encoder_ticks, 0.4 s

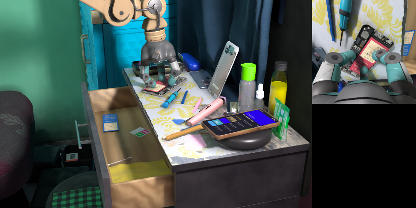R joints -58 70 124 -6 85 -129, 441 614 775, 13 2 -99, -98 -13 -13, 43, tips 0 -32 120, 27 16 119, -28 16 119. Torso joints 62. Camera 1159 -273 1224, -58 70 -42, 77 63 -3
1389,2848,3463,1982,3014,576,43,0,-32,120,27,16,119,-28,16,119,62

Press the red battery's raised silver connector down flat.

1402,2876,3436,2026,3052,560,45,0,-32,120,29,17,120,-28,17,120,62
